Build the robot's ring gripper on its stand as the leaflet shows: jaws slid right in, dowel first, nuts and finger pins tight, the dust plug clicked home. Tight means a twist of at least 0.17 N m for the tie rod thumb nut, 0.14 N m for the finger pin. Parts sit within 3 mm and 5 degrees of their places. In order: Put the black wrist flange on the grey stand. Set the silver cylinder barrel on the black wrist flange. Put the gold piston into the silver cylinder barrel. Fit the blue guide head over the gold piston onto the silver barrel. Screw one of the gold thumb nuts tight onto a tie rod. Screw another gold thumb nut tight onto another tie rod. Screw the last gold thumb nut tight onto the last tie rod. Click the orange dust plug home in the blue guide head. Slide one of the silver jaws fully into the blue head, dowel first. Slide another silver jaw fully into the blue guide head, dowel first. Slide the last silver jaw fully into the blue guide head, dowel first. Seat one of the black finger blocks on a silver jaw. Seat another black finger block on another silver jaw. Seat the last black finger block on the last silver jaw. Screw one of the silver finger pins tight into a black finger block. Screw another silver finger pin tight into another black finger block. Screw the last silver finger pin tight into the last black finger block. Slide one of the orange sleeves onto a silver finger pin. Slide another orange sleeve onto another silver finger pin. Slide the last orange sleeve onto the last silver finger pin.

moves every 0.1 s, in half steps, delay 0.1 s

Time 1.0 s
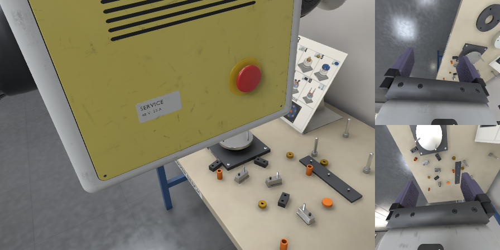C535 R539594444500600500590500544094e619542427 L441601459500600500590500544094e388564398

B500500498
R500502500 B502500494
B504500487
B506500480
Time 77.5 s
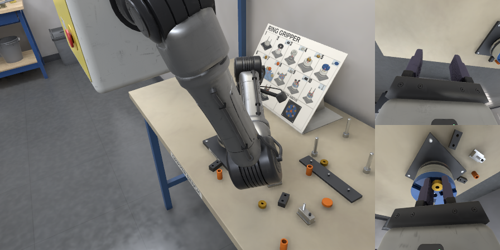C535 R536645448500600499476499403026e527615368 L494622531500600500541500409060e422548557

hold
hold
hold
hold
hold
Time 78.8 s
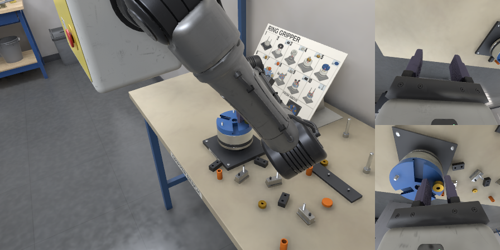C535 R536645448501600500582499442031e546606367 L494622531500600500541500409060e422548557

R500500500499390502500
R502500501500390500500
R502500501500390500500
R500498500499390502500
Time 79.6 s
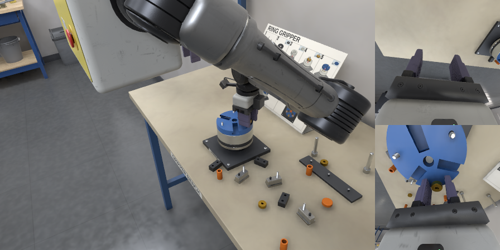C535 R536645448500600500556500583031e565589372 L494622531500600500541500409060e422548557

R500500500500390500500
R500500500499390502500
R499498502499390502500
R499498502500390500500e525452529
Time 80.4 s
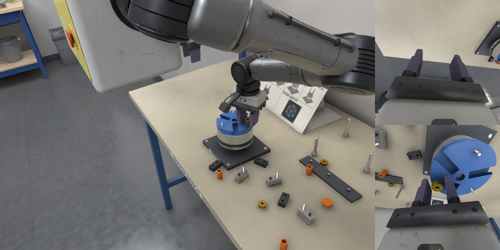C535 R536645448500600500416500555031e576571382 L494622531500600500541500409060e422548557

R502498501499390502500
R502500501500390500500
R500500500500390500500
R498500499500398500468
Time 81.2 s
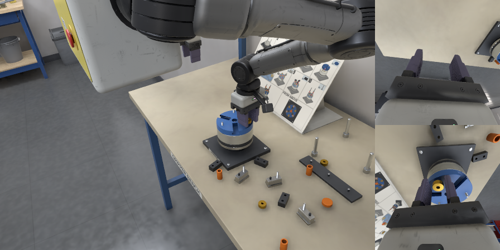C535 R536645448500600500417500444026e579557392 L494622531500600500541500409060e422548557

hold
hold
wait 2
R502500501500544500500
R502502501500588500500
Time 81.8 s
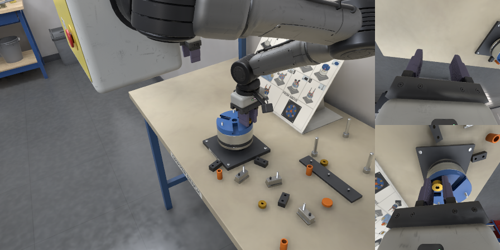C535 R536645448500600500417500444022e579557392 L494622531500600500541500409060e422548557

R502502501500610500500
R502502501500610500500
R502502501500612500500
R502502501500612500500
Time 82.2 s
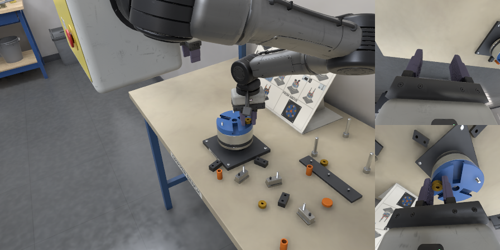C535 R536645448500600500400500509021e578565387 L494622531500600500541500409060e422548557

R501502503500612500500
R501502503500612500500
R499502502500612500500
R499502502500612500500
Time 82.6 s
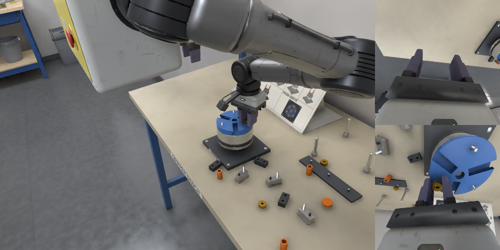C535 R536645448500600500437500577021e575573380 L494622531500600500541500409060e422548557

R499502502500612500500
R499502502500612500500
R499502502500612500500
R499502502500612500500
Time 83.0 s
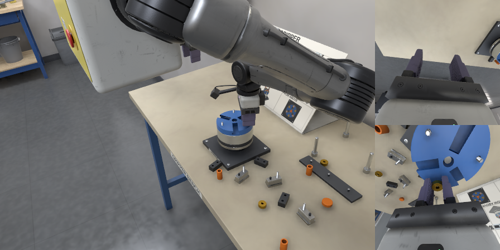C535 R536645448500600500511500599022e570582375 L494622531500600500541500409060e422548557

R501502503500612500500
R501502503500612500500
R501502503500612500500
R501502503500612500500
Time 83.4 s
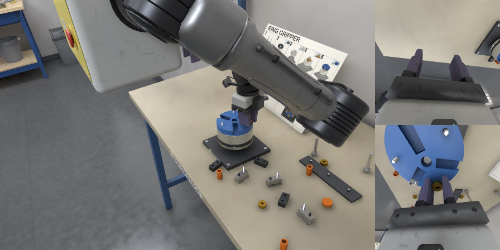C535 R536645448500600500579500562022e563591371 L494622531500600500541500409060e422548557

R501502503500612500500
R501502503500612500500e457538491
R501502503500612500500
R501502503500612500500
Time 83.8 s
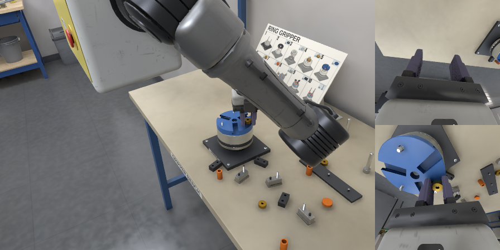C535 R536645448500600500599500487022e554600368 L494622531500600500541500409060e422548557

R501502503501612498500
R501502503501612498500
R501502503500612500500
R501502503500612500500
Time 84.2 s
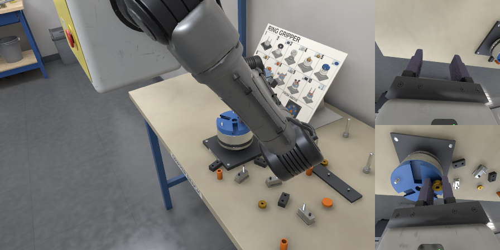C535 R536645448500600500560500420022e543608367 L494622531500600500541500409060e422548557

R501502503500612500500e435532507
R501502503500606500510
R501502503501568498500
R502502501501528498500
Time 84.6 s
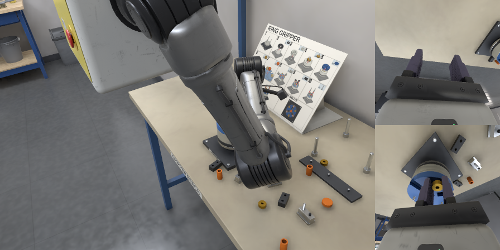C535 R536645448500600500487500401022e530614368 L494622531500600500541500409060e422548557

R502502501500506500500
hold
hold
hold
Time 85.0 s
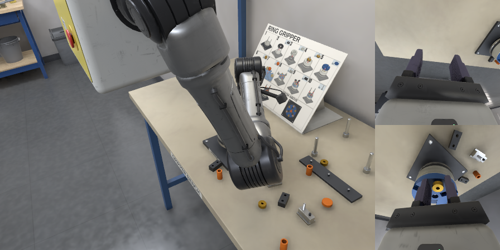C535 R536646448500600500474500403032e527615368 L494622531500600500541500409060e422548557

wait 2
R499500502500456500500
R499500502500410500500
R503500499500390500500
R503500499500390500500e571462494
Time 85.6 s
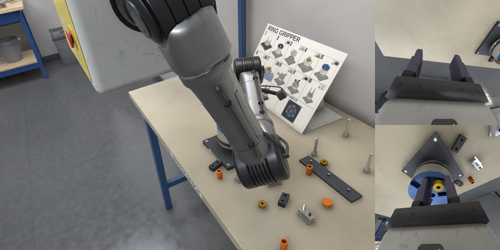C535 R536646448500600500504500400032e533613368 L494622531500600500541500409060e422548557

R500500500500390500500
R500500500500390500500
R500500500499390502500
R501500498499390502500
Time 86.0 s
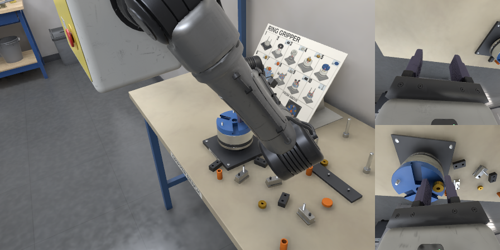C535 R536646448501600500574500433032e546606367 L494622531500600500541500409060e422548557

R502498501500390500500
R500500500500390500500
R500500500500390500500
R500500500499392502500e546456515
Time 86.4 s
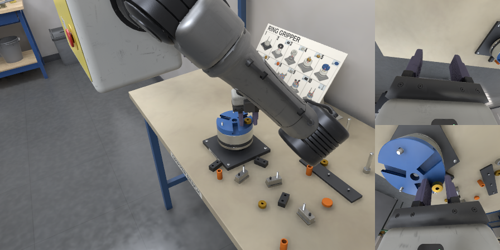C535 R536646448501600500600499506032e556598369 L494622531500600500541500409060e422548557

R500498500499392502500
R500498500500390500500
R500500500500390500500
R500500500500390500500
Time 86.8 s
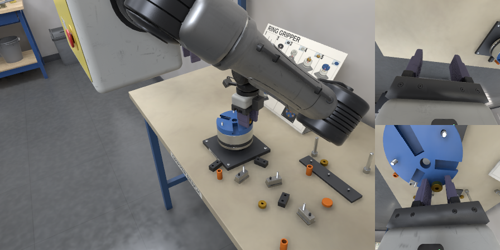C535 R536646448500600500566500575032e565589372 L494622531500600500541500409060e422548557

R502500501500390500500
R500498500500390500500
R500500500499390502500
R500500500499390502500
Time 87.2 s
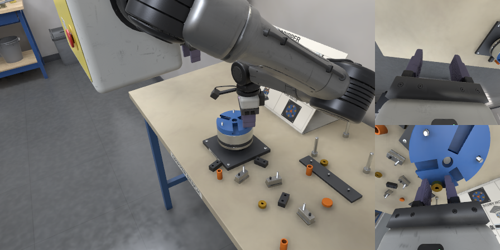C535 R536646448500600500493500600032e571580377 L494622531500600500541500409060e422548557

R500500500500390500500
R500498500500390500500
R500498500500390500500
R500500500500390500500
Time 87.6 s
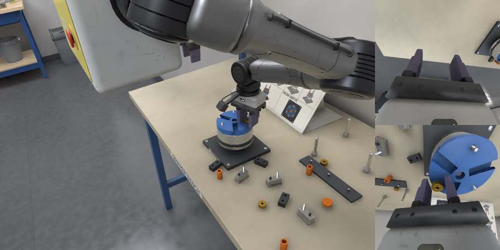C535 R536646448500600500424500565032e575572382 L494622531500600500541500409060e422548557

R500500500500390500500
R500500500500390500500
R500498500500390500500
R500500500499398502468
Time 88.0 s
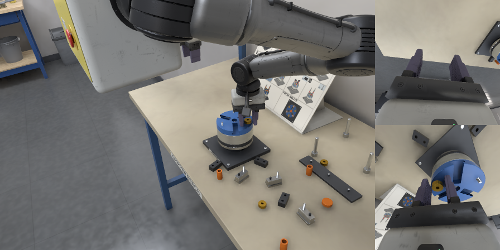C535 R536646448500600500400500491032e578563388 L494622531500600500541500409060e422548557

R500500500499436502500
R500500500500476500500
hold
hold
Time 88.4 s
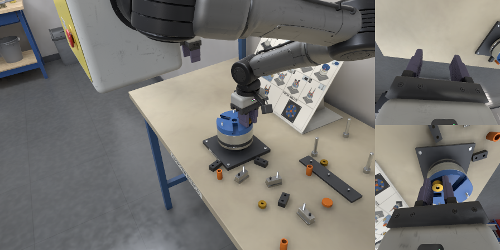C535 R536646448500600500416500445022e579558392 L494622531500600500541500409060e422548557

hold
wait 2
R502500501500544500500
R502500501500588500500
R502500501500608500500
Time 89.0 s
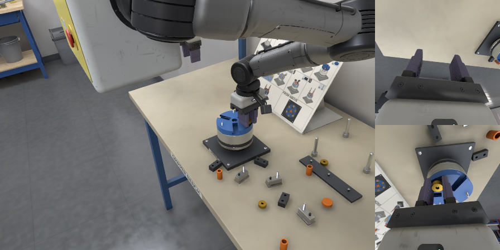C535 R536646448500600500411500454022e579559391 L494622531500600500541500409060e422548557

R502500501500610500500
R502500501500610500500
R502500501500610500500
R500500500500612500500
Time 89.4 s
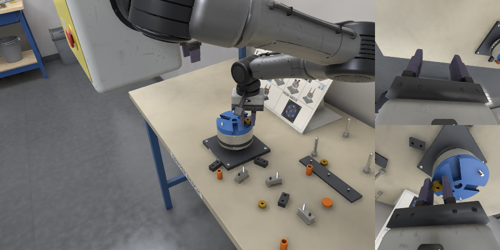C535 R536646448500600500405500531022e577567385 L494622531500600500541500409060e422548557

R499500502500612500500
R499500502500610500500
R499500502500610500500
R499500502500610500500
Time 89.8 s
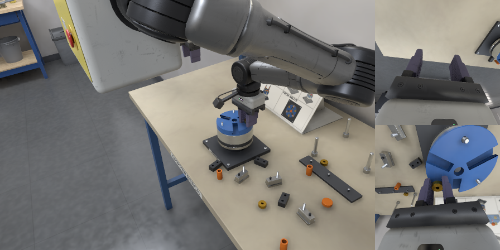C535 R536646448500600500456500590022e573576379 L494622531500600500541500409060e422548557

R499500502500610500500e478536482
R499500502500610500500
R499500502500610500500
R499500502500610500500
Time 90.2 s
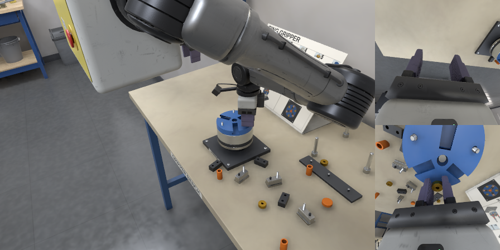C535 R536646448500600500533500594022e568584374 L494622531500600500541500409060e422548557

R501500503500610500500
R500500504500610500500
R500500504500610500500
R500500504500610500500
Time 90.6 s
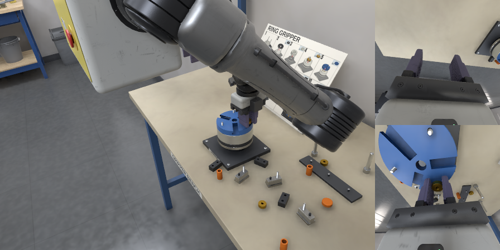C535 R536646448500600500590500543022e561593370 L494622531500600500541500409060e422548557

R500500504501612498500
R500500504501610498500
R501500503501610498500
R501500503501610498500e448536495
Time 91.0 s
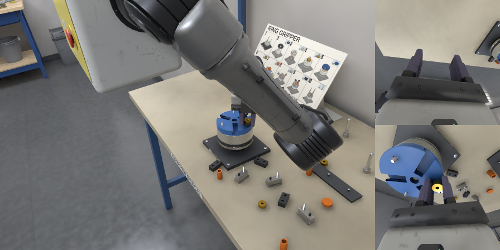C535 R536646448500600500594500465022e552602368 L494622531500600500541500409060e422548557

R501500503501612498500
R503500504501610498500
R503500504501610498500
R503500504501610498500e435532507
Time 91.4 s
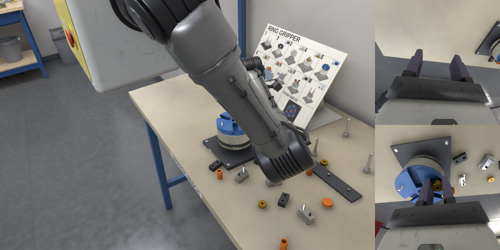C535 R536646448500600499541499409022e540610367 L494622531500600500541500409060e422548557

R501500503501604498510
R501500503501568498509
R502500501500528500500
R502500501
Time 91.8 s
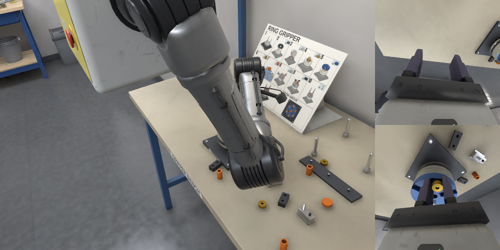C535 R536646448500600499474500403028e527615368 L494622531500600500541500409060e422548557

hold
hold
hold
hold
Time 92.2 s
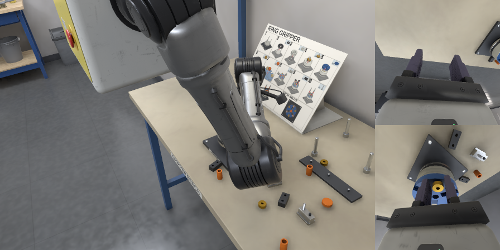C535 R536646448500600499472499404031e527615369 L494622531500600500541500409060e422548557

hold
R500500500500454500500
R500500500500410500500
R503500499500390500500e574466492
R500500500502390501500
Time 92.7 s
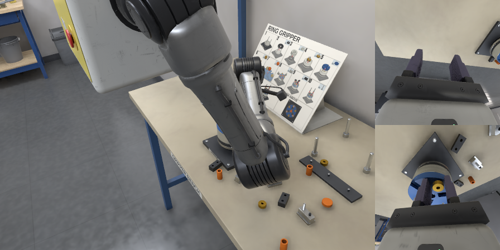C535 R536646448501600499502499400031e532613368 L494622531500600500541500409060e422548557

R500500500500390500500
R500500500499390502500
R500500500499390502500
R503500499500390500500
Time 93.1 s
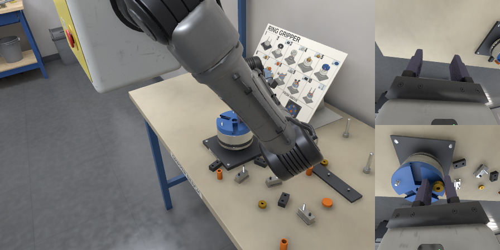C535 R536646448501600500573499432031e546606367 L494622531500600500541500409060e422548557

R500500500500390500500e554456508
R500500500499390502500
R502498501499390502500
R500498500500390500500
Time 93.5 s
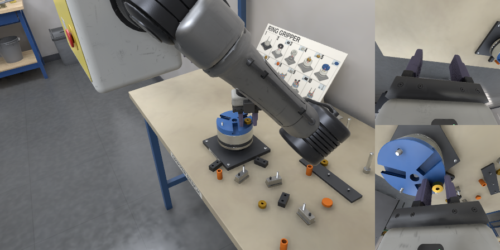C535 R536646448500600500600500504031e557597369 L494622531500600500541500409060e422548557

R500500500500390500500
R500500500500390500500
R500500500499392502500
R500498500499392502500
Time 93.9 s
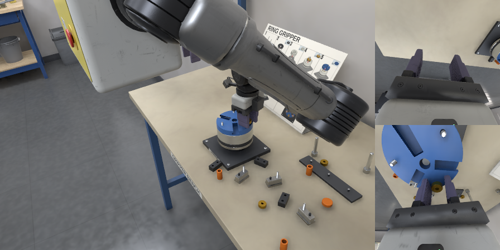C535 R536646448500600500567500574031e565589372 L494622531500600500541500409060e422548557

R500498500500390500500
R500500500500388500500
R500500500500390500500
R499500502500390500500
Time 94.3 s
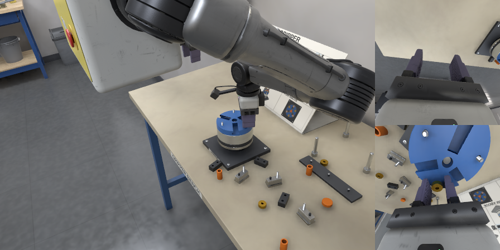C535 R536646448500600500494500600031e571580377 L494622531500600500541500409060e422548557

R500498500499390502500
R500500500499390502500e521452529
R500500500500390500500
R500500500500390500500
